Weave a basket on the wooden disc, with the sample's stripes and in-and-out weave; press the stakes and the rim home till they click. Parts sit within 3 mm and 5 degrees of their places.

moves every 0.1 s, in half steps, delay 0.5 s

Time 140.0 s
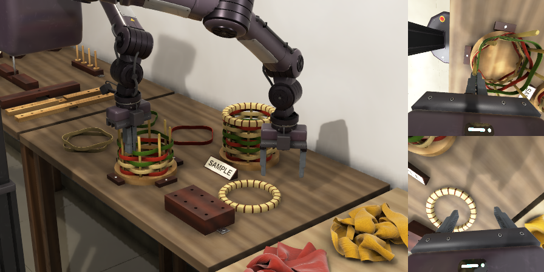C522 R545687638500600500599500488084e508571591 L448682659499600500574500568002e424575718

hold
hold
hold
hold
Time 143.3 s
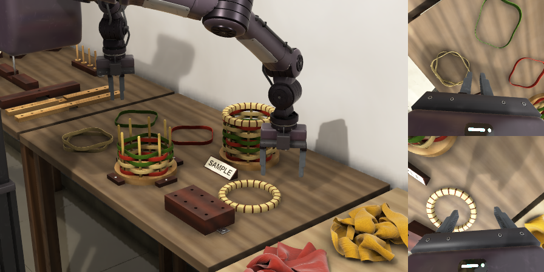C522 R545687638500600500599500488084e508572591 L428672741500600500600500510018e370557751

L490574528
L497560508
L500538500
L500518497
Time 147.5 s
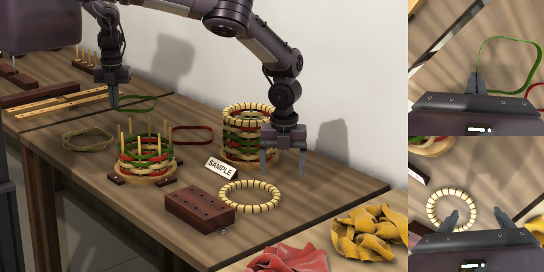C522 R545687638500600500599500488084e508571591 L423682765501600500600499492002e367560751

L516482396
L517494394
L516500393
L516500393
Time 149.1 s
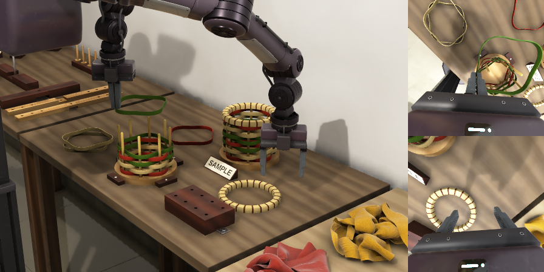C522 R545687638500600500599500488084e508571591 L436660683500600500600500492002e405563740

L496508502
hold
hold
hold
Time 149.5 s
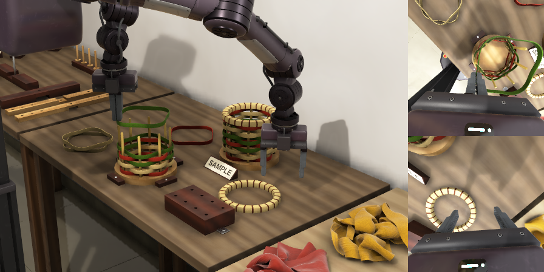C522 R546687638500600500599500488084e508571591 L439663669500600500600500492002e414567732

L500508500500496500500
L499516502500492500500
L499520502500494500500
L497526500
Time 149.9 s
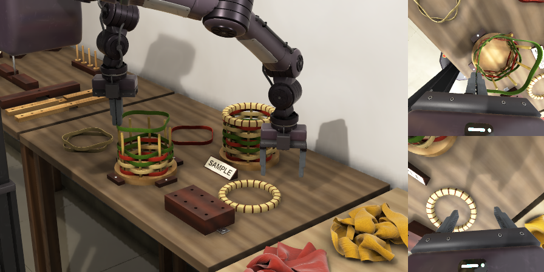C522 R545687638500600500599500488084e508571591 L439664669500600500600500492002e414568732

L496540499
L497552500
L497546500
L497530500501500498517
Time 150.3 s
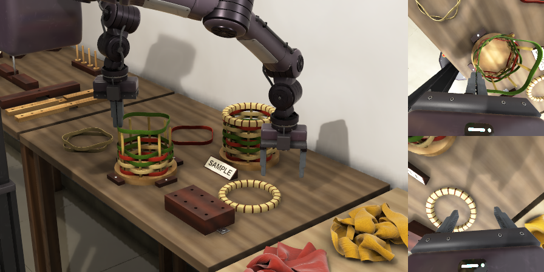C522 R545687638500600500599500488084e508571591 L439667669500600500600500496002e413570731

L497514500
hold
hold
hold
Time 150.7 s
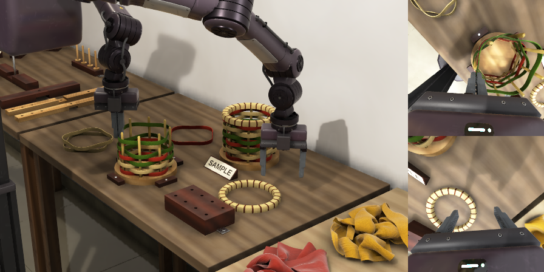C522 R545687638500600500599500488084e508571591 L439677669500600500600500496002e413575730

hold
hold
hold
hold
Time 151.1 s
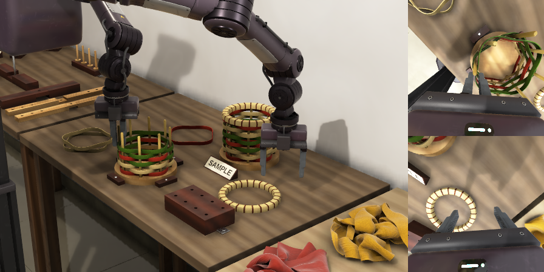C522 R545687638500600500599500488084e508571591 L439679669500600501600500496019e413576729

hold
L496500502
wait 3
L497476500
L497450500
L496430505e500460516
L494424511500498500500e495452522
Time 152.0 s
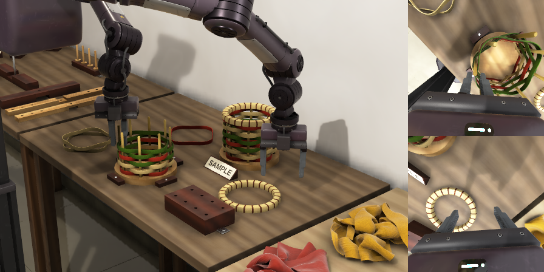C522 R545687638500600500599500488084e508571591 L439680669500600501600500496019e413576729

L488450534499490502500
L483486560499480502500
L478512582500474500500
L474526594500468500500
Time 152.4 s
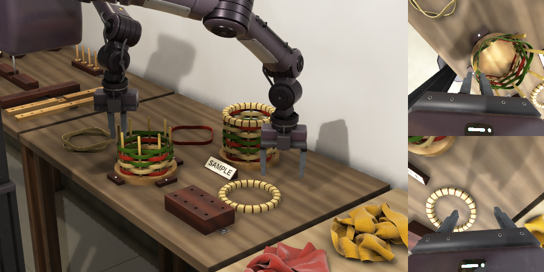C522 R545687638500600500599500488084e508572591 L439670669500600501600500496019e413571731

L472532597500466500500
L472532597500466500500e418496532
L474530597501466498500e423492526
L474530597501466498500e428492520
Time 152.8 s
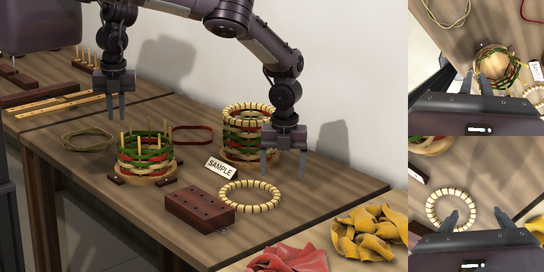C522 R545687638500600500599500488084e508571591 L436665681500600500600500509019e403566740

L473530599500466500500
L476534595500466500500
L480546576500474500500
L483558553500484500500
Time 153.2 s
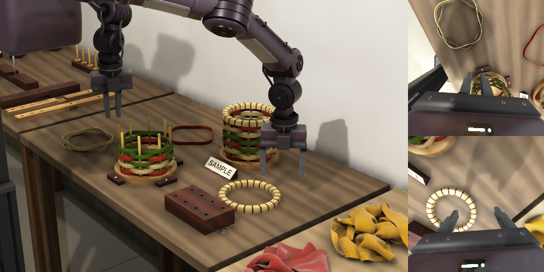C522 R545687638500600500599500488084e508571591 L430672703500600500594500535019e384565748

L492552527501492498500
L498536506
L498518499
hold
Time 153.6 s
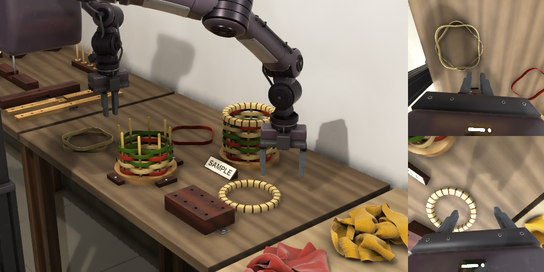C522 R545687638500600500599500488084e508571591 L425681723500600500583500556019e372566750

hold
hold
hold
hold
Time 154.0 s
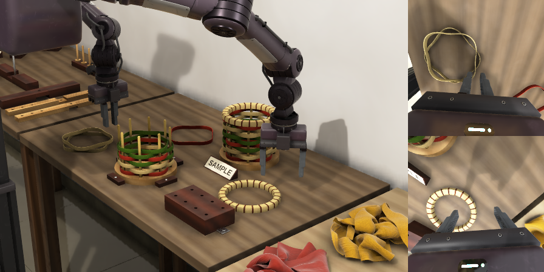C522 R545687638500600500599500488084e508571591 L425689727500600500581500559019e372570749

L501498498
hold
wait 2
L497514498
L497526498
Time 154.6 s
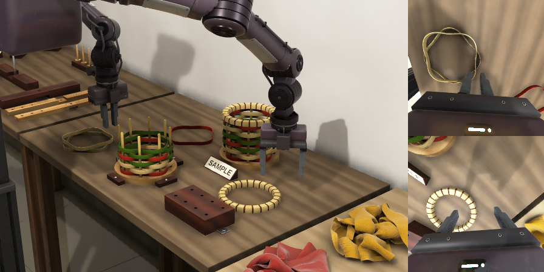C522 R545687638500600500599500488084e508571591 L425689727500600500581500559019e372570749

L498528499e519512495
L497524500
L498520499500498500500
L497518498
L498510499
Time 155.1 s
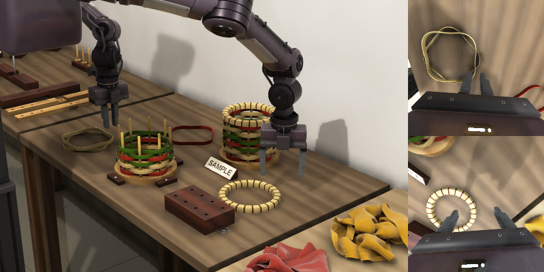C522 R545687638500600500599500488084e508571591 L425692727500600500581500559019e373572748

hold
hold
L498498499500500500481
hold
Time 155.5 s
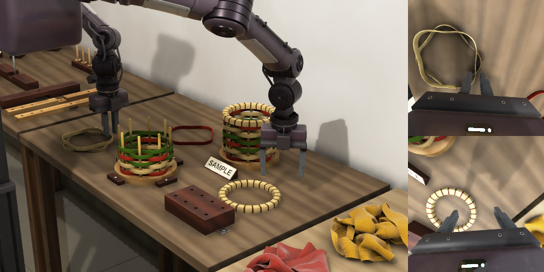C522 R545687638500600500599500488084e508571591 L425697727500600500580500560019e376574747

L498500499
hold
hold
hold
hold
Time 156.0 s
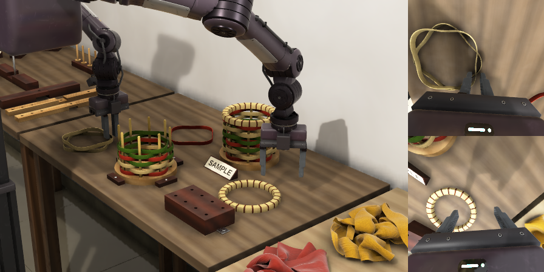C522 R545687638500600500599500488084e508571591 L425698727500600500580500560019e376574747

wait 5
L497476500
L497446500
L501418498
L503400492e483452512
L514396483e495454509
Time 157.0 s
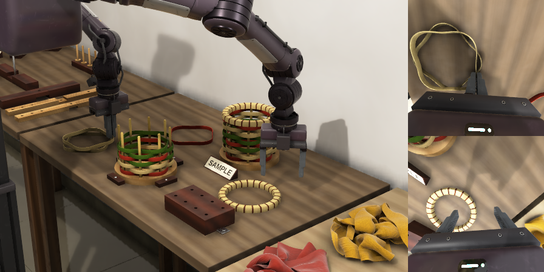C522 R545687638500600500599500488084e508571591 L425698727500600500580500560002e376575747

L526402470e513462506
L543416455
L558434439
L567458428
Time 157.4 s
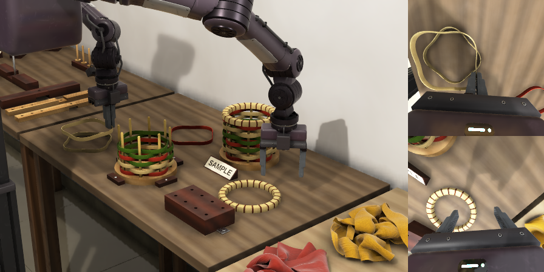C522 R545687638500600500599500488084e508571591 L425685727500600500580500560002e370566750

L572478422
L575490421e604510465
L575496421e603508457
L575500421e595510450
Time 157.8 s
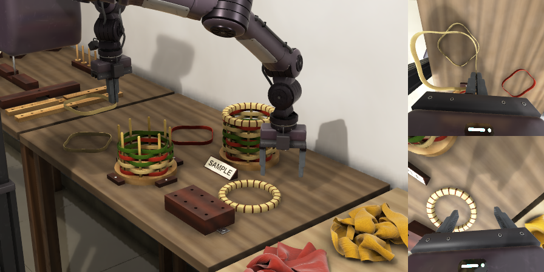C522 R545687638500600500599500488084e508572591 L432664719500600500580500560002e377560750

L574500423
L572498425
L567500428
L549508447
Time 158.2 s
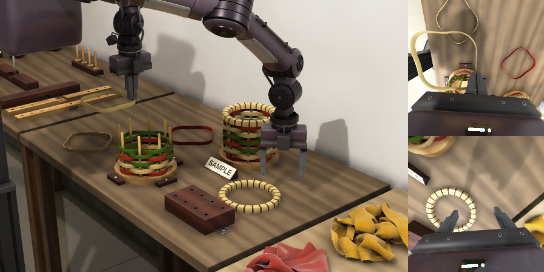C522 R545687638500600500599500488084e508571591 L449660702500600500580500560002e399562743

L529516467
L511518486
L501516498
L496510502
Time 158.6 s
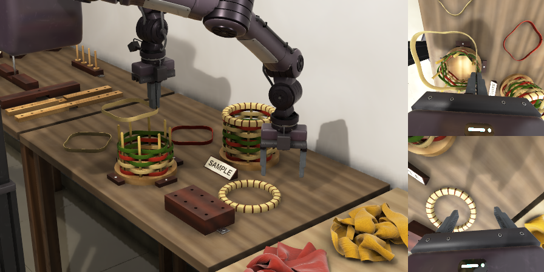C522 R546687638500600500599500488084e508571591 L466660685500600500580500560002e417565729

hold
L497498500
hold
hold
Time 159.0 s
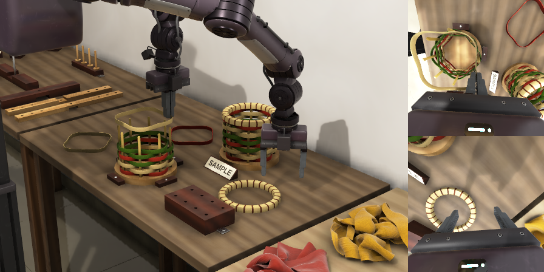C522 R546687638500600500599500488084e508571591 L472664679500600500580500560002e421567724

hold
L496498502
hold
hold
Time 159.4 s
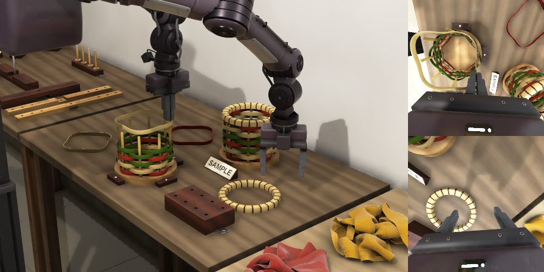C522 R545687638500600500599500488084e508571591 L472665679500600500580500560002e421568724

hold
L498504499500504500500
L500512497500508500500
L497518498500506500500
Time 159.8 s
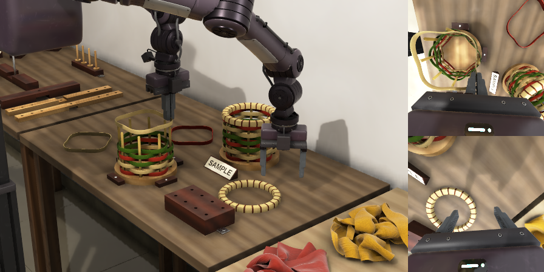C522 R545687638500600500599500488084e508571591 L472665679500600500580500560002e421568724

L496520499
L497530500
L497540500
L497536500
L497524500500500497516e505508491
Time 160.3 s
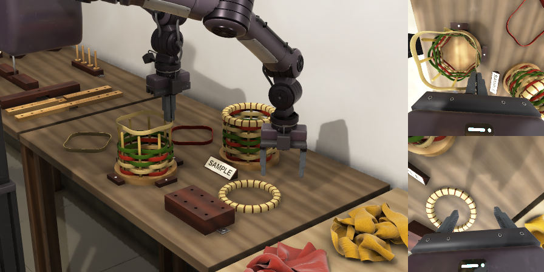C522 R545687638500600500599500488084e508571591 L472667678500600500582500557002e422569723

L497510500
L496502499500500500500
hold
L497498500
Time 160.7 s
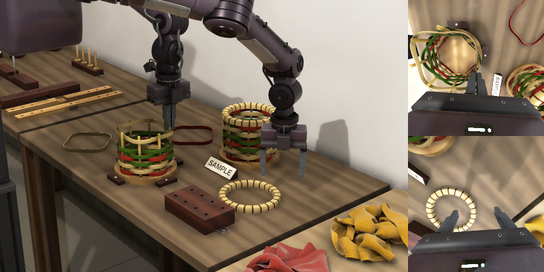C522 R545687638500600500599500488084e508571591 L472674678499600500582500557002e422573721

hold
hold
hold
L497474500
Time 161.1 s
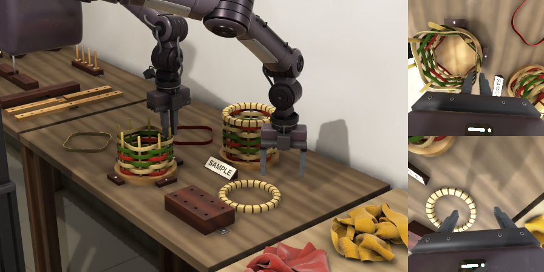C522 R545687638500600500599500488084e508571591 L472677678500600500582500557018e422573721

L496450502
L488434506500502500500
L476434514500506500500
L455458531500516500500
L434488545500528500500
L422504553500534500500e443484552
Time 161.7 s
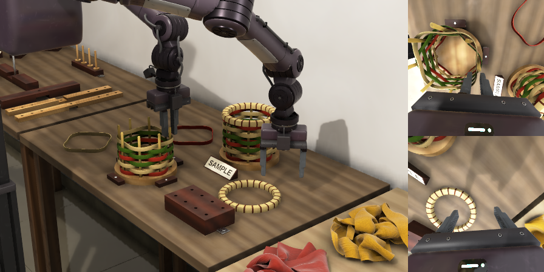C522 R545687638500600500599500488084e508571591 L473673678500600500582500557018e422570723

L420508556500536500500e440478550
L420508556500536500500e433486546
L421508555500536500500e427488544
L421510555499536502500e427486537
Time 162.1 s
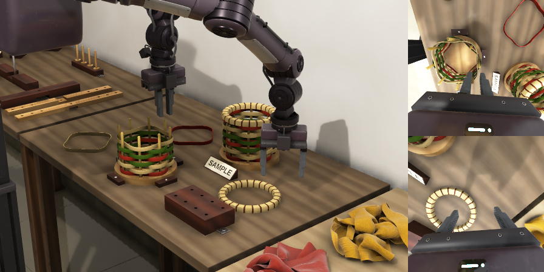C522 R546687638500600500599500488084e508571591 L466662683500600500587500549018e414564732

L421510555500536500500e424486532
L421514555500536500500e422486528
L423524552500534500500e425494520
L438548543500526500500e449508510
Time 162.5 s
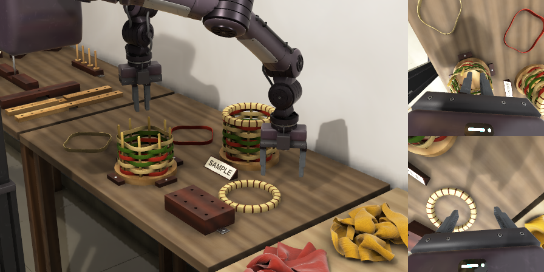C522 R545687638500600500599500488084e508571591 L448664696501600500597499523018e399561743

L454574532500516500500e466536501
L475588519e485560493
L491588505
L498568499
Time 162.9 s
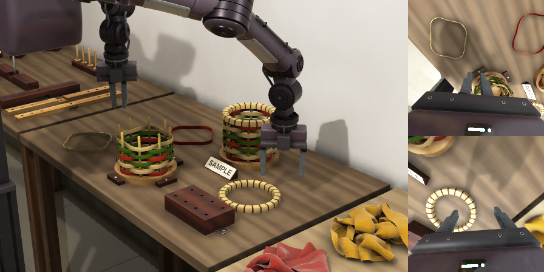C522 R545687638500600500599500488084e508571591 L431667708500600500600500495018e381558749

L500542497
L498518499
hold
hold
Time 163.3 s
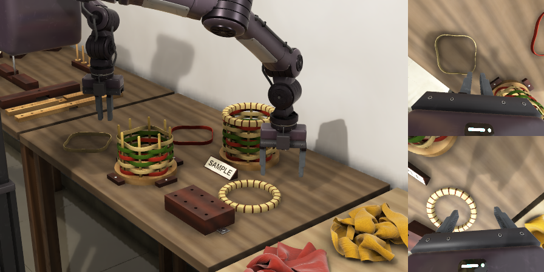C522 R545687638500600500599500488084e508572591 L423684714500600500599500485018e377568749

L498498499
hold
hold
L500500497
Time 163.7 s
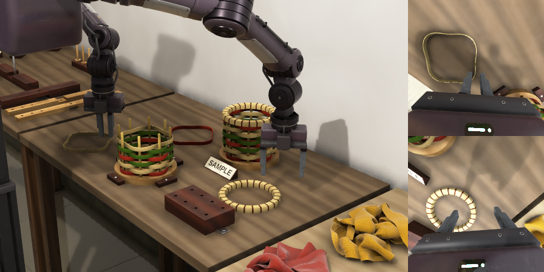C522 R545687638500600500599500488084e508572591 L423692714500600500599500485018e379571748

hold
hold
L498498499
hold
hold
